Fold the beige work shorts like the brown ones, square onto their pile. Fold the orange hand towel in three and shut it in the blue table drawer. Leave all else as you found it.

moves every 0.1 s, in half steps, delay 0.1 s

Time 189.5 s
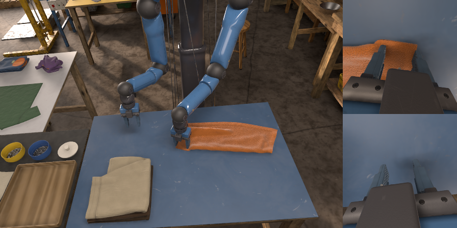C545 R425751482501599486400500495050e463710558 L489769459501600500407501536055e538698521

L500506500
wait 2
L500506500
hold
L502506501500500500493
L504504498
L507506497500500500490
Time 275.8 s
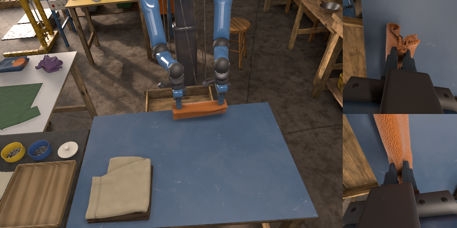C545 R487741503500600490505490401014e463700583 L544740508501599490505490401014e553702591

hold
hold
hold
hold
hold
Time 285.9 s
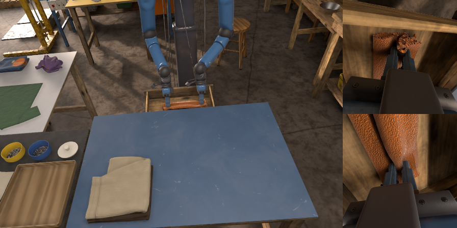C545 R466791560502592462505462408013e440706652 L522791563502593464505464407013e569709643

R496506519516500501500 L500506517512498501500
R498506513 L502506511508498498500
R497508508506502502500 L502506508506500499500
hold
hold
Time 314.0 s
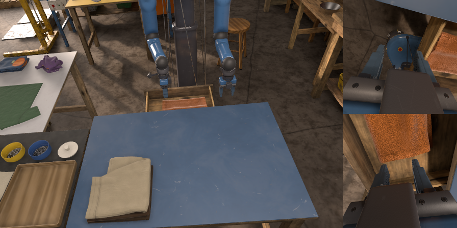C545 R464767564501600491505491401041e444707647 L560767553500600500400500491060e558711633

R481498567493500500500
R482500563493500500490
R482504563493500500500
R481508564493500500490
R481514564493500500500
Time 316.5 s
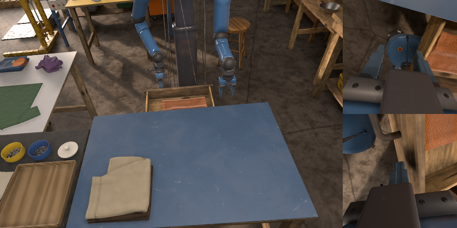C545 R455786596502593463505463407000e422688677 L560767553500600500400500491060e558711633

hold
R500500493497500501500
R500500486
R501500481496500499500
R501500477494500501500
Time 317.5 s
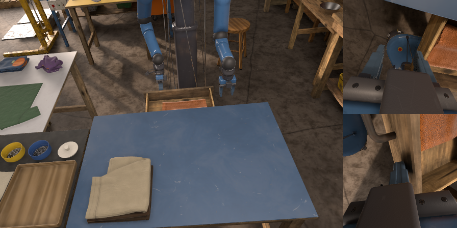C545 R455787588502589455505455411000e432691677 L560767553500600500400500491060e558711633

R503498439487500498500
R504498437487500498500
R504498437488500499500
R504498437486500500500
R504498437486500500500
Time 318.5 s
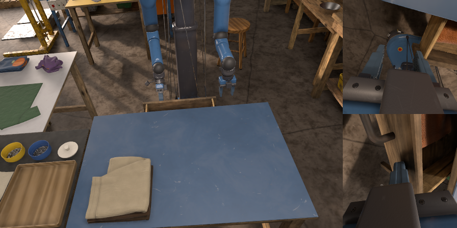C545 R456787560503580440504440420000e444701664 L560767553500600500400500491060e558711633

R505496436488500499500
R506496438487500498500
R506496441487500498500
R506494446488500499500
R506494448488500499500
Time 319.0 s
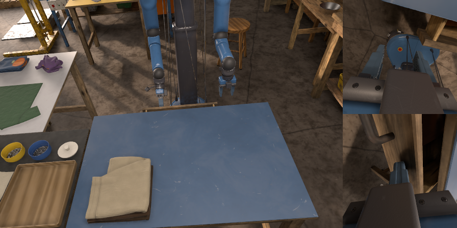C545 R457787547503574433504433426000e446705655 L560767553500600500400500491060e558711633

R505494453
R505494457493500500500
R505494460493500500500
R506494463492500497500
R505494467
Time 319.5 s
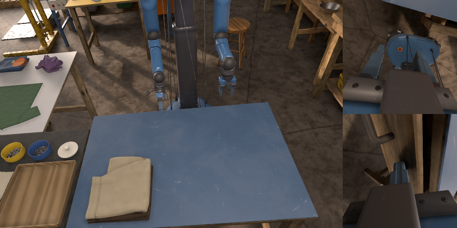C545 R457787538503571429504429429000e447707648 L560767553500600500400500491060e558711633

R505494472494500498500
R504494476
R504494483
hold
hold
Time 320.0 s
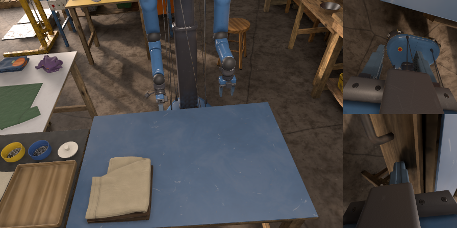C545 R457787534503569428503428431000e448708645 L560767553500600500400500491060e558711633

R505494486
R505494482
R505494479
R504494476
R504494476
R504494476
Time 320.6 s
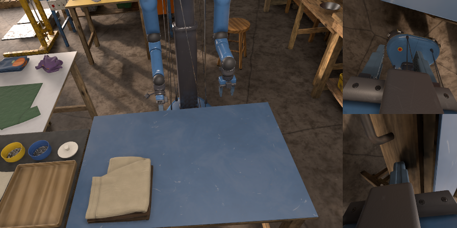C545 R457787532503569428503428431000e448708644 L560767553500600500400500491060e558711633

R504494476
R504494476
R504494476
R504494476
R504494476
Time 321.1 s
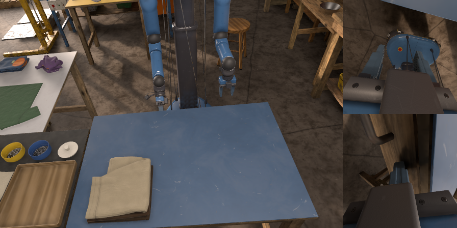C545 R457787528503569428503428431000e448709640 L560767553500600500400500491060e558711633

R504494476
R504494476
R504494476
R504494476
R505494475
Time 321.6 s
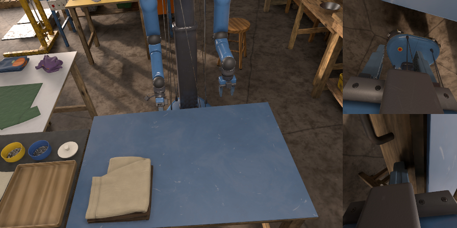C545 R458787526503569428503428431000e449709638 L560767553500600500400500491060e558711633

R505494472
hold
R501502496500500500500
hold
hold
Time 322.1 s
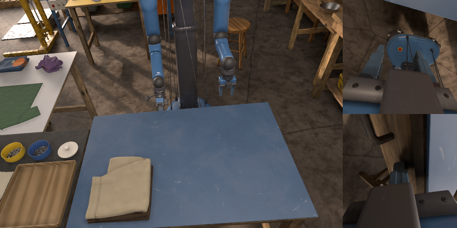C545 R458787526503570429504429430000e449710638 L560767553500600500400500491060e558711633

hold
R502502494
hold
R502500501
R502494518503500499500
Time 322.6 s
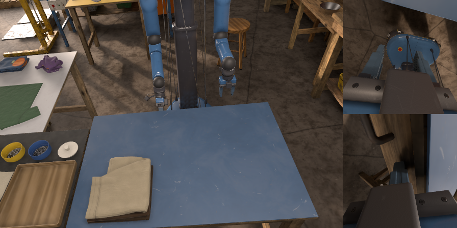C545 R458787526503570428504428430000e449710638 L560767553500600500400500491060e558711633

R501486534504500501500
R501482544504500501500
R502478547506500499513
R503474548512500501500
R508470549516500501527
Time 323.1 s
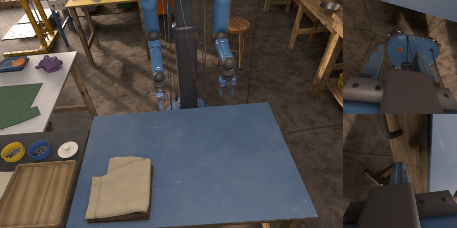C545 R458782538503574433504433426000e447707649 L560767553500600500400500491060e558711633

R509466550516500501500
R511464551516498501540
R512462549517498500500
R513462545517500500536
R512464540514500500500
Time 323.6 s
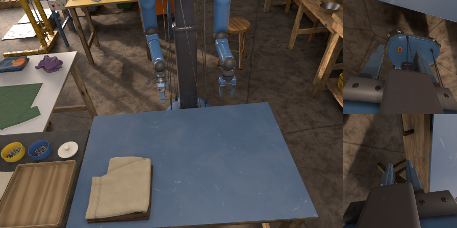C545 R461772551503584446504446416039e442703658 L560767553500600500400500491060e558711633

R512464535514500500514
R513464531514500500500
R514464529514500500507
R515462527516500501500
R513468521512500501500
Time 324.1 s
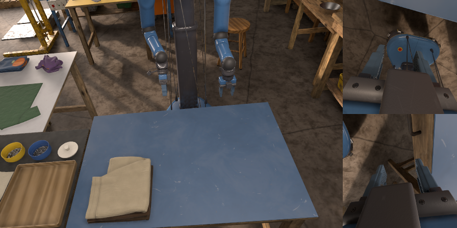C545 R464763559503590457505456410060e438702660 L560767553500600500400500491060e558711633

R506484509
R501498503502500501500
hold
hold
hold
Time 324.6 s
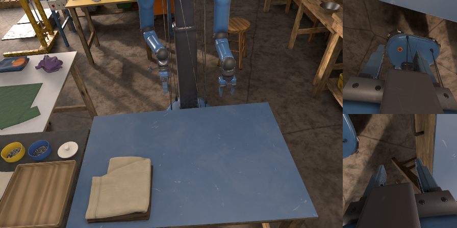C545 R466760561502592460505460408060e437702659 L560767553500600500400500491060e558711633

hold
hold
hold
hold
hold
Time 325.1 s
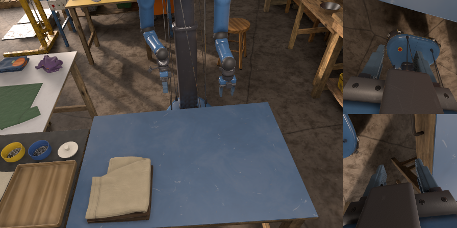C545 R466760561502592460505460408060e437702659 L560767553500600500400500491060e558711633

hold
hold
hold
hold
hold
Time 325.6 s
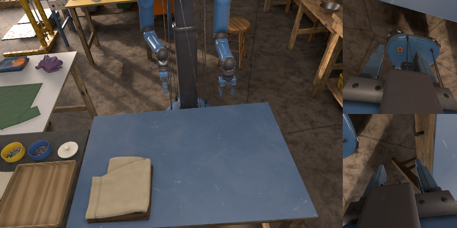C545 R466760561502592460505460408060e437702659 L560767553500600500400500491060e558711633

done
